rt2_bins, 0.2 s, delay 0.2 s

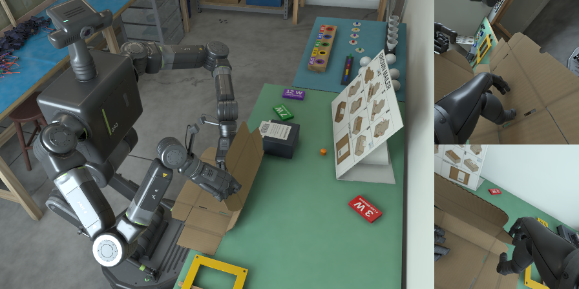R 473 -113 959, 1 21 -98, 100 -1 1, 27, tips 16 17 107, 16 74 107, 6 43 74, -10 40 66, -21 39 60. L 420 73 818, 21 -2 -98, -4 100 -2, 43, tips 15 -18 124, 23 -76 125, 6 -76 125, -10 -40 66, -21 -39 60. Base. Camera 764 -727 1825, -30 64 -70, 93 35 -9

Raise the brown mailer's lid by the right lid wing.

0 126 128 128 128 128 128 182 128 128 128 128 129 128 128 128 128 128 128 128 128 128 128 128 128 128 128 128 128 121 129 128 128 128 127 128 128 128 128 128 128 128 128 128 128 128 128 128
